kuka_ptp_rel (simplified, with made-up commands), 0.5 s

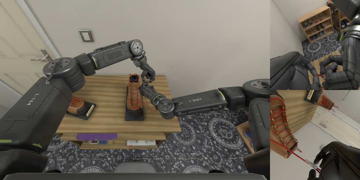R joints 83 43 -118 126 -25 -61 24, 522 -70 291, 96 -17 -21, 17 98 -5, 6, tips 15 26 91, 15 52 92, 6 36 62, -8 34 55, -18 33 50. L joints 87 9 -88 63 112 -71 -26, 526 -68 310, -28 13 -95, -13 98 17, 0, tips 15 -34 91, 16 -43 92, 6 -37 54, -8 -35 48, -18 -35 44. Torso joints 854. Base. Head 0 50. Camera 132 -1 719, 64 0 -77, 0 -100 0

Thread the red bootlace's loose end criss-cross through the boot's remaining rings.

R: GRIP(0.0)
R: SET_thumb({thumb_x -0.1, thumb_y 5.2, thumb_z 0.0})
R: SET_index({index_x 1.0, index_y -8.7, index_z 0.2})
